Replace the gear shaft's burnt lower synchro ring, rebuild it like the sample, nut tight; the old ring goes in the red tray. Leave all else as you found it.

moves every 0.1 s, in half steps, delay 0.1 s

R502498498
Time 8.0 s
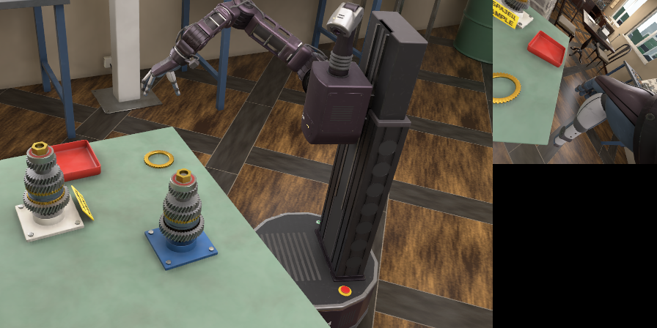C536 R455715629500600500401500484081t513490603i518589604m503590605r489590602l476588586e510669693

Rm500499500
Ri498500500m500484499r500491501l500498501
Ri496500500m500463488r500464495l502480506
Ri496500500m501454468r502447472l505455497
Rm502466464r502458456l506449473
Rm501486474r502482464l503470461
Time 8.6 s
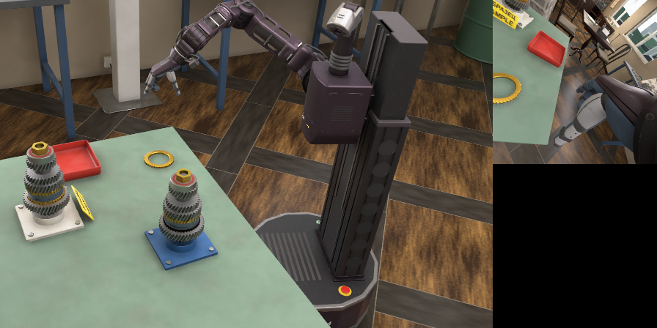C536 R455715629500600500401500484064t513490603i514589604m504544583r490541585l480552588e510669693

Rl502491469
Rm500499494l500500489
Rr500501496l501500496
R502496498
R502486498r500500498e500486500
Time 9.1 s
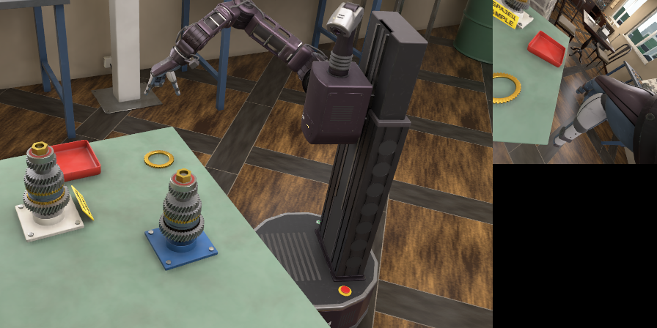C536 R455715629500600500401500484060t513489603i513588604m505536563r491534557l482532551e510669693

R502472498l500500499e500472500
R502458498e500462500
R502450498e500458500
R500448498e500454498
R500452498e500456500
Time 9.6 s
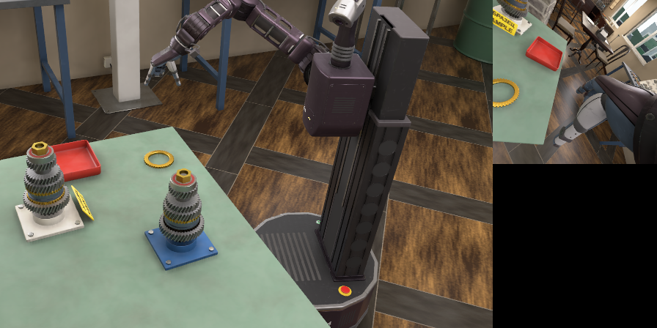C536 R455707629500600500401500484060t513489603i513588604m505536563r492533556l482532550e511662693

R502458498e500458500
R502458498e500458500
R502458498e500460500
R502458498e500460500
R502460498e500460502
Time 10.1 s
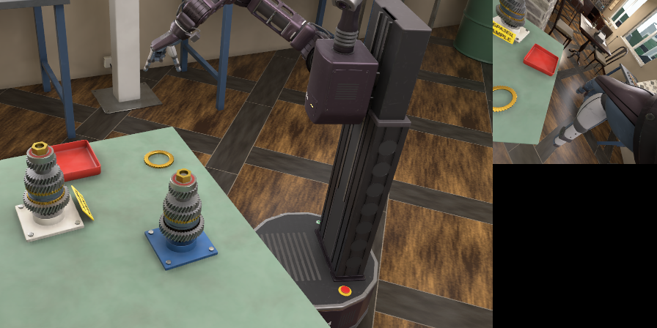C536 R455695629500600500401500484060t513489603i513588604m505536563r492533556l482532550e511650693

R502458498e500458502
R502458498e500458500
R502458498e500458500
R502460498e500458500
R502466498e498462502
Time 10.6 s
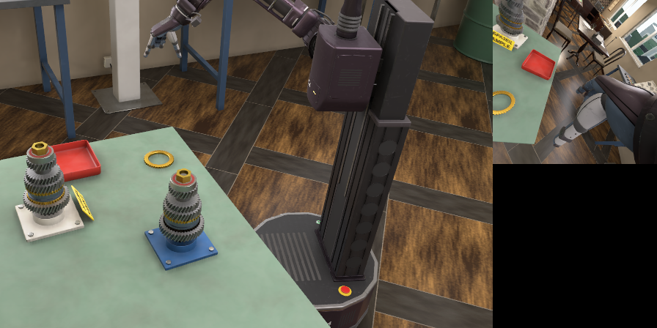C536 R455683629500600500401500484060t513489603i513588604m505536563r492533556l482532550e511639693

R502478498e498472502
hold
hold
hold
hold
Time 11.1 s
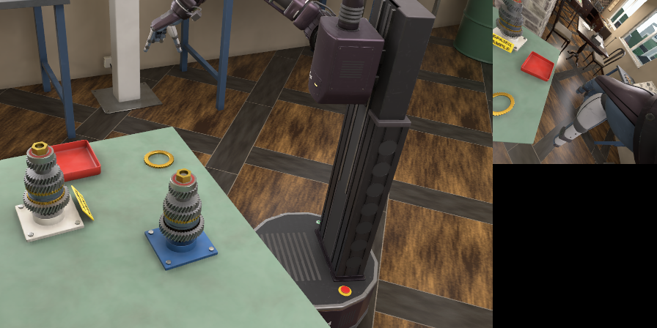C536 R455679629500600500401500484060t513489603i513588604m505536563r492533556l482532550e510633693

hold
R505478495t500508501i499492501
R513462488500498500500t500512501i499488501
R537468469500490500500t500514501i500488500
R562484452500484500500t500505500
R577500439500482500500t500505500i500499499
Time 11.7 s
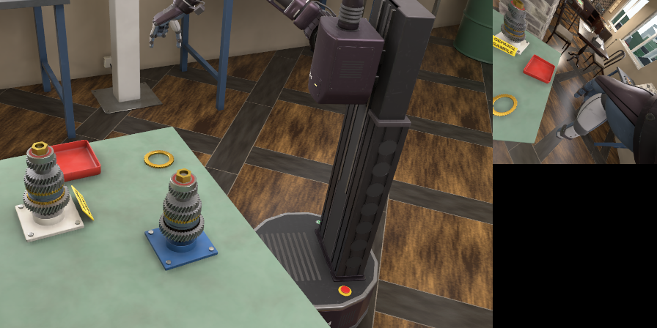C536 R458674626500600500402500480042t513501605i513575606m505536563r492533556l482532550e511631692

R585512430502480500500t500506500i500497500e506482475
R587516429500478500500t500514500i500489500m500500498r500500498l500501499e505482468
R587518429500478500500t500503500i500496500m500500499r500500499l500501500
R587518431500478500500t500497500i500503500
R587518429500478500500m500500501r500500501l500500501
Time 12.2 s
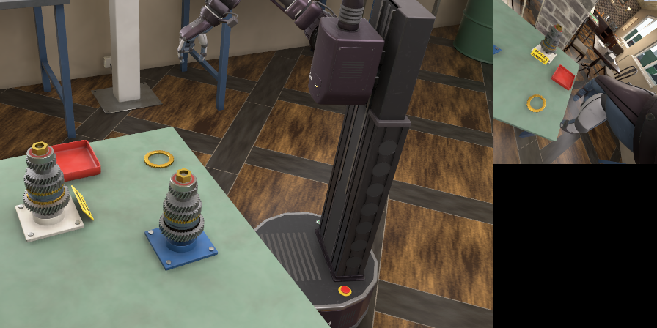C536 R480677609499600500407500463027t513512605i513566605m505536562r492533555l482533549e513626685

R585516428500478498500t500496500i500504500
R585516428500478498500e503488441
R582518434500480500500e507488440
R574518440498482500500e506494444
R552524458498486500500
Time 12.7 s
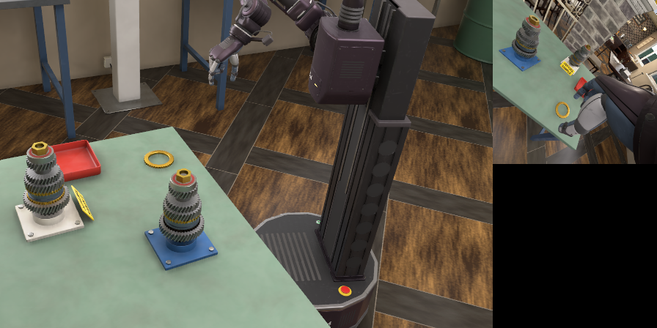C536 R503682591499600501417500445036t513506605i513572605m505536562r492533556l482533550e513624670

R527530479
R510522494500498500500
hold
hold
hold
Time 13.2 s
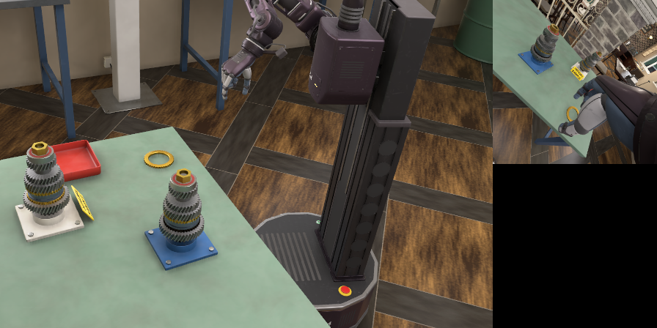C536 R510687585499600500420500440036t513506605i513572605m505536562r492533556l482533550e513625663

B502501502
B509505508
B520512516
B530518524
B538523531
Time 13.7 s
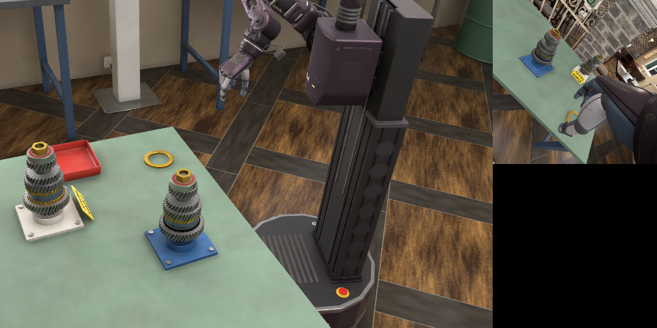C536 R509686581499600500422499438036t513506605i513572605m505536562r492533556l482533550e509625658

B545527537
B550531542
B553533545
B555535546
B554534545
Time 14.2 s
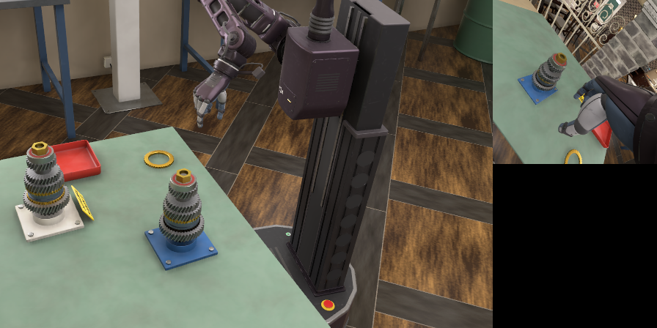C536 R494687543499600500433500426036t513506605i513572605m505536562r492533556l482533550e485625625

B551532543
B547529540
R505498503500500500500 B542526535
B535521529
R504498501 B526515521
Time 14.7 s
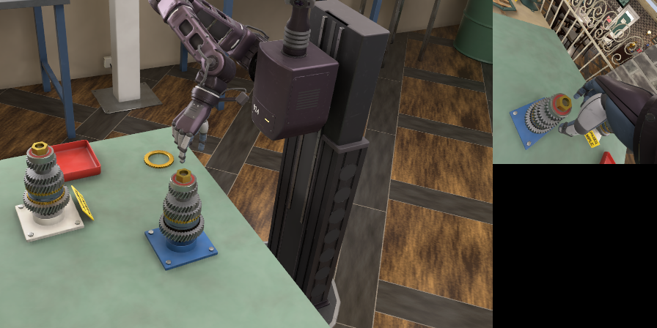C536 R487687507500600500445500417036t513506605i513572605m505536562r492533556l482533550e465625585

B515509513
B506504505
hold
hold
hold
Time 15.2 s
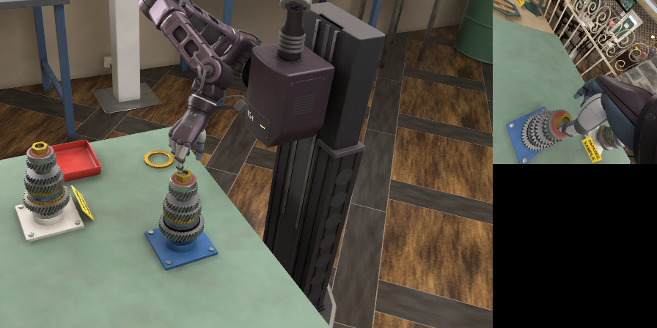C536 R487687500500600500447500415036t513506605i513572605m505536562r492533556l482533550e461625574

hold
hold
hold
R502500502t500501500i500499500
R496508507500496500500t500504500i500496500
R491516514500492500500t500510500i500490500m500500498r500501498l501500498
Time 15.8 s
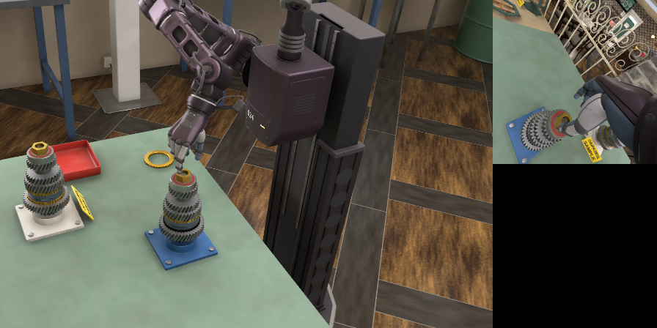C536 R486687500500600500447500415036t513506605i513572605m505536562r492533556l482533550e461625574

R490522518500490500500t500504500i500496500m501500500r500501500l501500500
R490524516500490500500t500497500i500503500
R496524509i500506500m500500501r500500501
R500522502
R502514498
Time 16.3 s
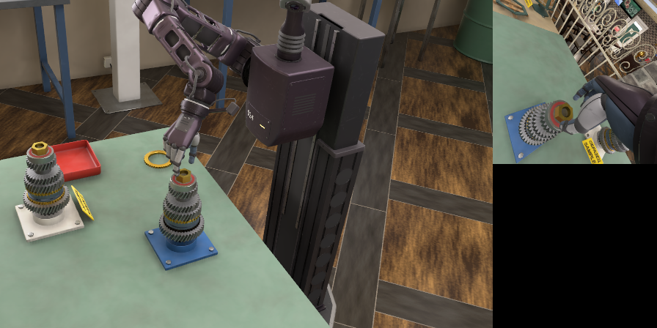C536 R483692503500600500454500411032t513509605i513570605m506536562r492534556l483533550e456629577

hold
hold
R502498500
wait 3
R504498499
hold
hold
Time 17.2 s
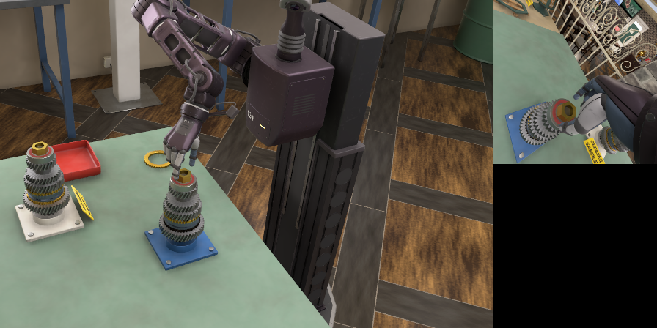C536 R484694503500600500454500411034t513508605i513571605m505536562r492534556l483533550e456629577

hold
R500502500
R500508500
R502512500
R502512498
R502510498
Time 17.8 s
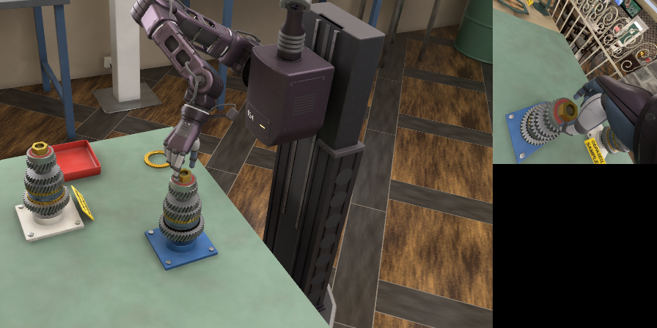C536 R484695503500600500454500411034t513508605i513571605m505536562r492534556l483533550e456630576

R502512500
R502512500
R502512500
R502510498
R502510498
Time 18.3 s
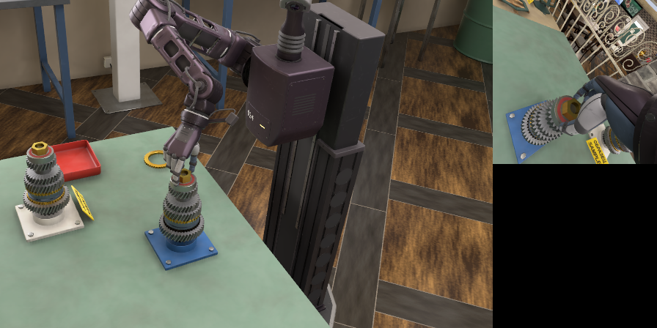C536 R484699503500600500454500411034t513507605i513571605m505536562r492534556l483533550e455632575

R502500500
R502498500
Ri500499500
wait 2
Rt500501500
Ri500498500
R500496500t500506500i500493500m500500499r500500499l500500499
R500492500t500508500i500492500m500500498r500500498l500500498
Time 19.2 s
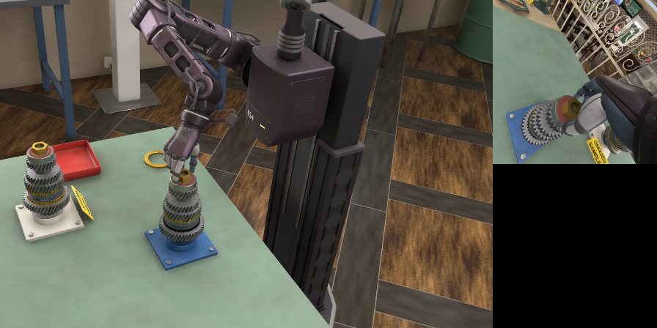C536 R484699503500600500454500411035t513507605i513571605m505536562r492534556l483533550e455632575

R500494498t500508499i500492499r500500497
Rt501509499i501492499m500500498l500500498
Rt501509499i501491499m500500498
Rt500503501i500497501m500500502r500500503l500500502
Rt500505500i500496500r500500502
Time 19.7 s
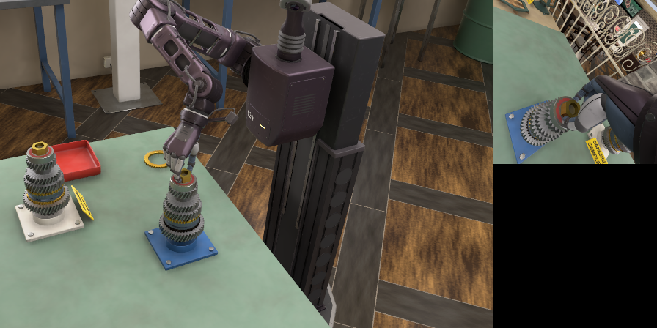C536 R484698503500600500454500411018t513518604i513560605m505536559r492534553l482533548e455632575

Rt501517495i502484495m500501500r500501500l501500500
Rt502528489i504473489m500500497r500500497l500500498
Rt503529488i504472488
Rt503531488i505470488m500500497r500500498l500500498
Rm500500497r500500498l501500498
Rr500500498
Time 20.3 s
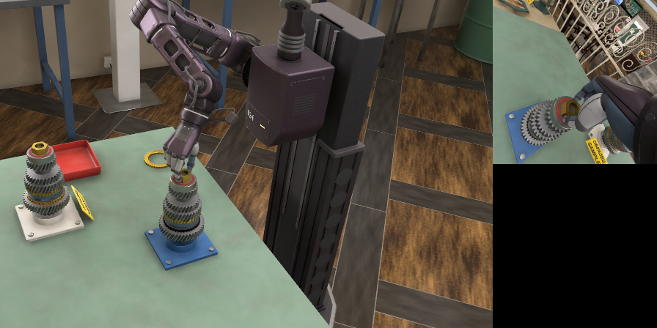C536 R484698503500600500454500411015t513520604i512558605m505537557r492534552l482533547e455632575

Rm500500497r500500498l500500498
R500498500500498500500t503529490i505473489r500500498
R502500500500472500500t502528490i505474489r500500498l500500498
R502500502500438500500t502527491i505475490m500501498r500501498l500501498
R502500502500420500500t500526491i504476491
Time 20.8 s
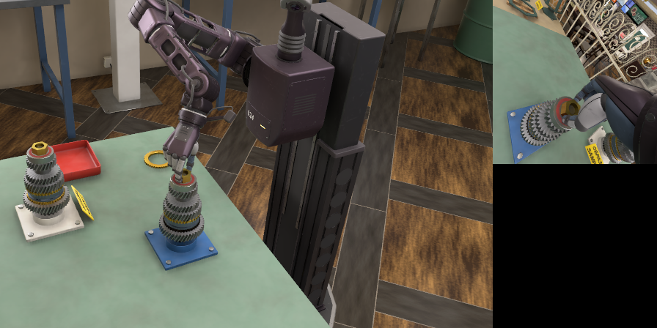C536 R484698503500600500467500406015t515520604i512558605m505537554r492534549l482533544e454633577

R504500501500416500500t496524492
R506500499500414500500t492523492r499501499l500501500
R506500499500414500500t490524492i505473490
R506500499500412500500
R502500500500412500500
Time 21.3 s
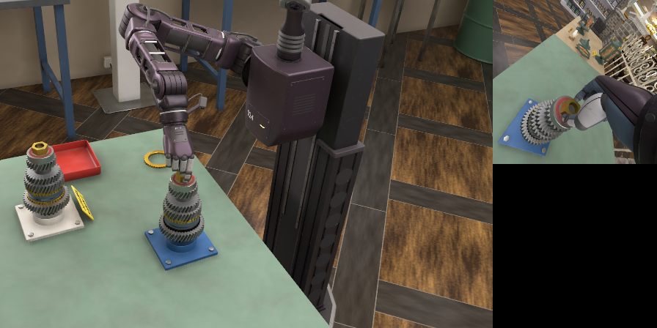C536 R483698504500600500542500409015t514521604i513559605m505538553r491535547l482535543e446644584

R502500498500414500500t500526490i503473489r500501500
R502500498500416500500t503526490i502472488e505550456
R500500498500442500500t505527490
R500500498500474502500
R502500498500494502500t504529489i503472488
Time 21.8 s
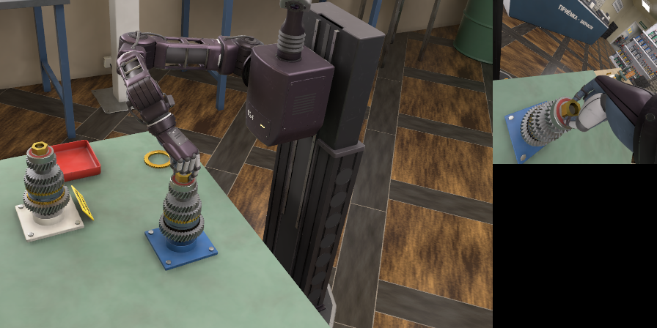C536 R484698504501600500588499453015t511520604i514558605m505538553r491536547l482535543e445659576

Ri504471487
Rt504530488i503470487
hold
Rt503519494i503482494
Rt500503499i500497499
Rt500498500i500502500
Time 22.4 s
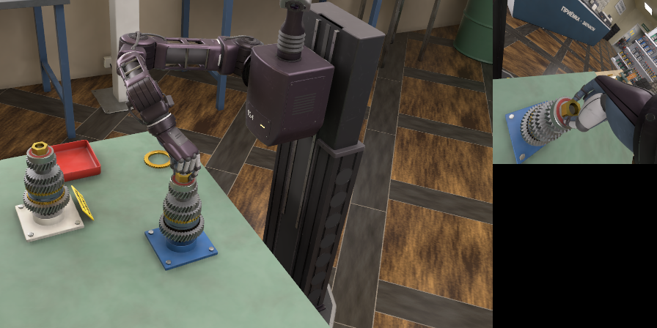C536 R484698504501600500589499454016t511519604i514558605m505538553r491536547l482535543e445659576

Rt500497500i500504500
Rt500492500i500507500m500500502r500499501l500499501
Rt501479499i499520500m500499505r500500503l500500502
R502498500t501477500i499526499m500498506r500499504l500498504
Rt502484500m500499506r500499502l500499502
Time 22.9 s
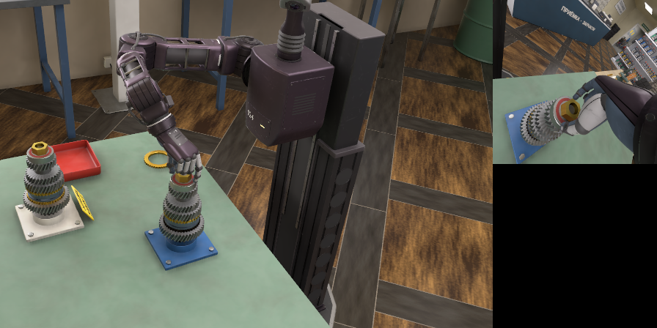C536 R484698503500600500589500454039t511504604i513575606m505537556r491536549l481535545e445659575

Rt501491499m500500505r500498503l501498503
R502496500t501495499r500499503
R502484498t500497499r500499503l501499502
R502472498
R502470500r500500502l500500501
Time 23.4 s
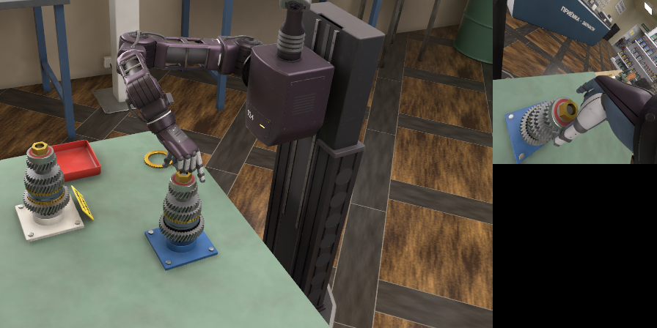C536 R483695503500600500589499454060t513490603i513589604m505536562r492533554l482532549e445658575

R500474502
R500484502
R502494500l500501501
hold
hold
hold
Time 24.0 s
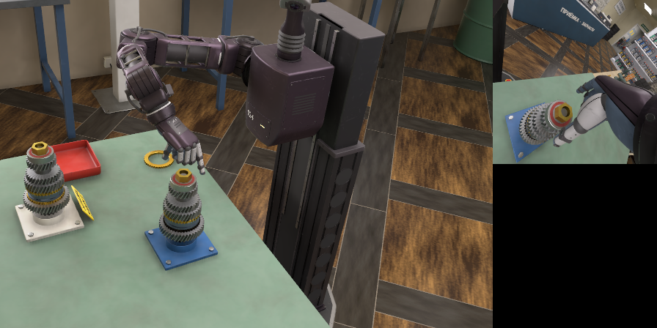C536 R483691504500600500589500454061t513489603i513589604m505536562r492534555l482533550e446656576

hold
Rt508504502i500503499m500500502
Rt532524501i502509496m499502517r500498506l501499502
Rt548549489i506522487m498531541r498513534l499502518
Rt539569471i508528480m498576532r494553544l492524536
Rt506573461i507521483m499588501r494581522l485562524
Rt485552469i504510490r496569495l485565501
